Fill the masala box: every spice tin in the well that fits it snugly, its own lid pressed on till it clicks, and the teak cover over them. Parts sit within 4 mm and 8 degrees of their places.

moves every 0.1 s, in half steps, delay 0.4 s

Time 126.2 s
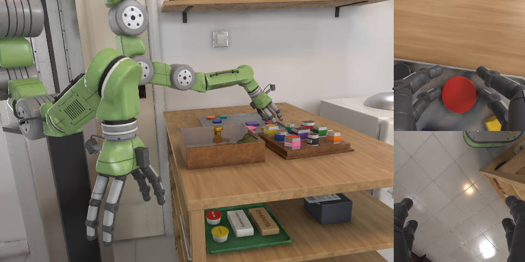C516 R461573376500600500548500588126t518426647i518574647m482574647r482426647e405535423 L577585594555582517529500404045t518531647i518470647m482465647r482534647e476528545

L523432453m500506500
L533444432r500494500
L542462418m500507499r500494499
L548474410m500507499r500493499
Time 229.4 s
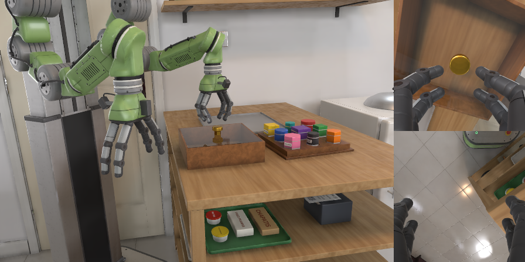C516 R458559413500600500548500588126t518426647i518574647m482574647r482426647e401519460 L507561512500600500412500452044t518530647i518470646m482470647r482530646e443510554

hold
Re500498500 L497514501e501518498
L496528500
L496534500
L497532501
L497530501
L497522501
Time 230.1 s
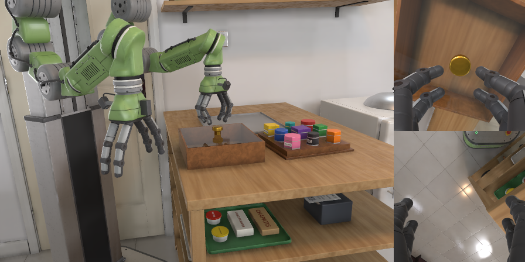C516 R458559413500600500548500588126t518426647i518574647m482574647r482426647e401519460 L507563512500600500412500452044t518530647i518470646m482470647r482530646e443512554

L497512501
hold
hold
L499498502t500497500i500502500m500503500r500498500
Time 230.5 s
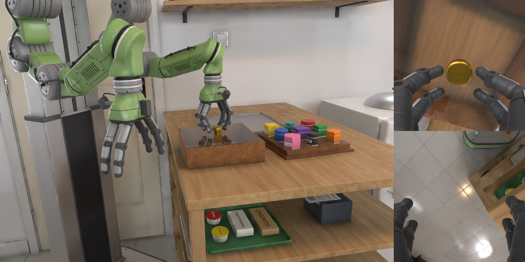C516 R458559413500600500548500588126t518426647i518574647m482574647r482426647e401519460 L507570512500600500412500452044t518530647i518470646m482470647r482530646e442515554

Lt500492500i500508500m500508500r500492500
Lt500488500i500512500m500512500r500489500
Lt500488500i500512500m500512500r500489500
Lt500498499i500504499m500504499r500497499
Lt500485493i500523490m500520490r500480491
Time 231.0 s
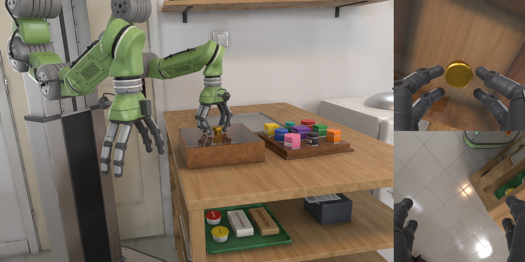C516 R458559413500600500548500588126t518426647i518574647m482574647r482426647e401519460 L506571512500600500412500452043t518529647i518470646m482470647r482530646e442516554

Lt500471484i500541476m500536477r500464478
Lt500465479i500548467m500540471r500459471
L497492501i500544471m500528480r500471480
L497476501t500465480i500546470m500531479r500468479
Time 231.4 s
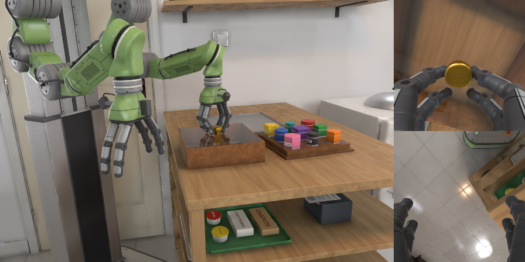C516 R458559413500600500548500588126t518426647i518574647m482574647r482426647e401519460 L507571512500600500412500452028t518521647i518477647m482482646r482519646e442516554

L500456500t500466481r500469479
L504440500
L512432503
L532434507
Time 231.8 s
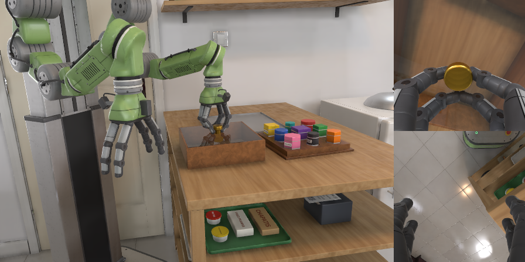C516 R458559413500600500548500588126t518426647i518574647m482574647r482426647e401519460 L507571512500600500412500452019t518517644i518482644m482496639r482505639e442516554

L552446512
L569462513500498500500
L579476516
L583486518500498500500
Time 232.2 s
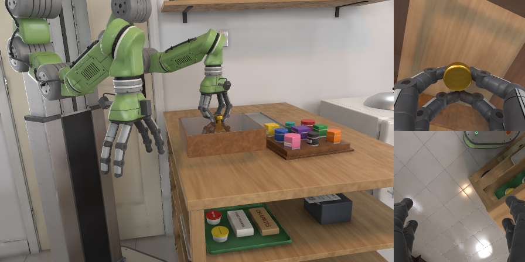C516 R458559413500600500548500588126t518426647i518574647m482574647r482426647e401519460 L508560512500600500412500452019t518516644i518482644m482496640r482505640e444511553

L584490519499496497500
L587494518
L587496518499498497500
L587496518
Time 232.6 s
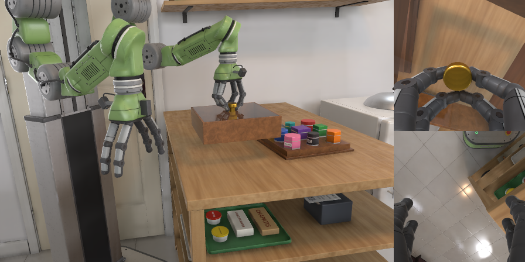C516 R458559413500600500548500588126t518426647i518574647m482574647r482426647e401519460 L522552514499600500413499451019t518516644i518482644m482496640r482506640e455508549

L589496519499498497500
L588496516499496497500
L587496518
L587496518500498496500
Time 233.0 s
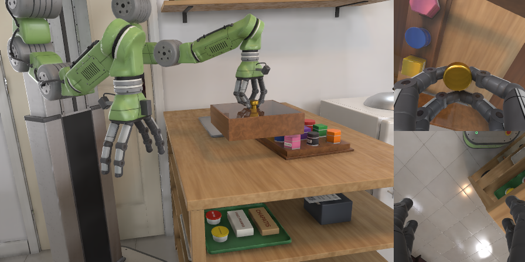C516 R458559413500600500548500588126t518426647i518574647m482574647r482426647e401519460 L540552518499600500414499450019t518516644i518481644m482496640r482506640e470505545

L587496518500498496500
L582496515
L572496513499498497500
L553496510
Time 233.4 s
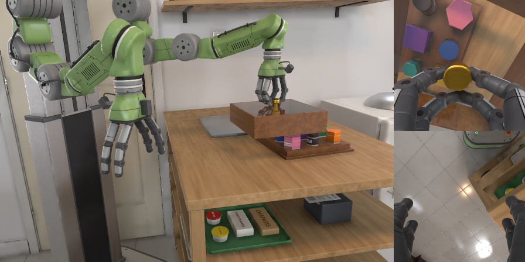C516 R458559413500600500548500588126t518426647i518574647m482574647r482426647e401519460 L560552522498600500415499448019t519516644i518481644m482496640r482506640e487500544

L536494509
L516494503
hold
hold
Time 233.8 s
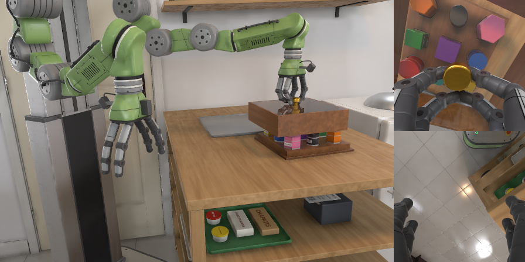C516 R458559413500600500548500588126t518426647i518574647m482574647r482426647e401519460 L577552525498600500415499447019t518516644i518481644m482496640r482506640e503492543

hold
L496496498499500497500
hold
L496506498
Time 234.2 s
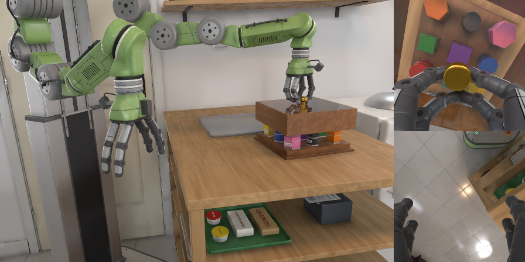C516 R458559413500600500548500588126t518426647i518574647m482574647r482426647e401519460 L583552526499600500416499446019t518516644i518481644m482496640r482506640e507488543

L497524496500498500500
L495542496
L495548497
L496544500
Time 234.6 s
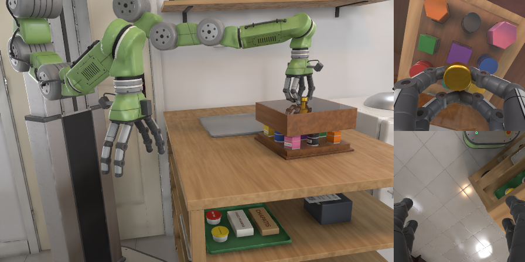C516 R458559413500600500548500588126t518426647i518574647m482574647r482426647e401519460 L583552526500600500416500446019t518516644i518481644m482496640r482506640e507489543

L497530501
L496520500
L496514500
L496514500
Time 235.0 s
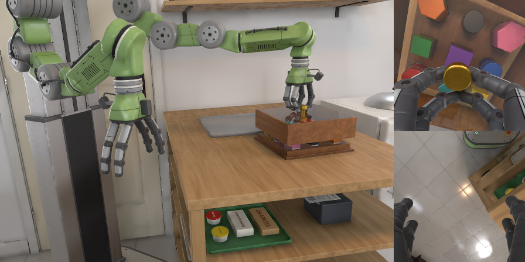C516 R458559413500600500548500588126t518426647i518574647m482574647r482426647e401519460 L583561525499600500416500446019t518516644i518481644m482496640r482506640e507491543

L498512499
L496510500
hold
hold
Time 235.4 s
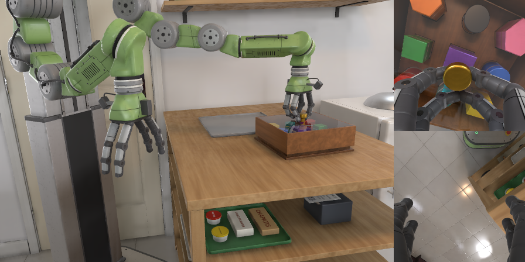C516 R458559413500600500548500588126t518426647i518574647m482574647r482426647e401519460 L583567525500600500416500446019t518516644i518481644m482496640r482506640e508494543

L496500500t500482492i500527488m500517490r500482490
Lt500501500i500501500m500501500r500499500
Li500500501m500499500r500501500
Lt500502500i500499501m500499500
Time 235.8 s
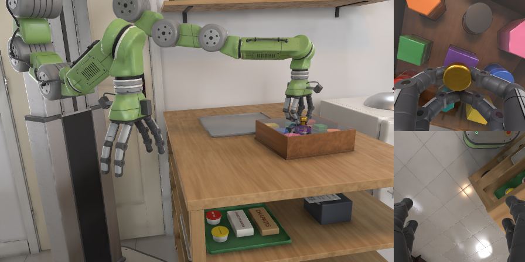C516 R458559413500600500548500588126t518426647i518574647m482574647r482426647e401519460 L583570525500600500416500446019t518516644i518481644m482496640r482506640e508494543

Lt500502500i500499500m500499499r500501499
Lt500502500i500498501m500499500r500502500
Lt500511501i500489501m500485503r500514503
Lt500516502i500485502m500480505r500518504
Lt500517502i500482502m500481504r500517504
Lt500513502i500485502m500488503r500511503
Lt500509501i500488501m500493501r500507501
